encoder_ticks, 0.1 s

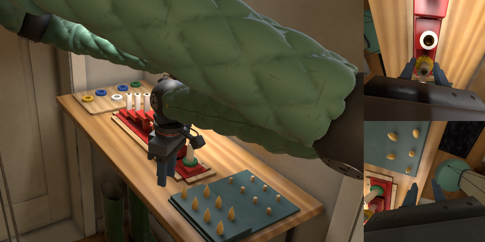R joints 45 65 -88 129 -130 73 -34, 453 -292 106, -1 0 -100, -97 -23 1, 35. L joints 54 11 -84 90 54 -88 142, 649 -172 102, 0 0 -100, 90 -43 0, 45. Torso joints 923. Base. Camera -169 -800 684, 71 53 -47, 62 -78 5
2559,2791,1047,3512,565,2876,1666,35,2657,2176,1087,3071,2663,1050,3662,45,923,0,0,2048

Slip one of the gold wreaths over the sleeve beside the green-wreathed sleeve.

2559,2790,1047,3512,564,2876,1666,35,2647,2173,1076,3050,2653,1073,3655,42,924,0,0,2048
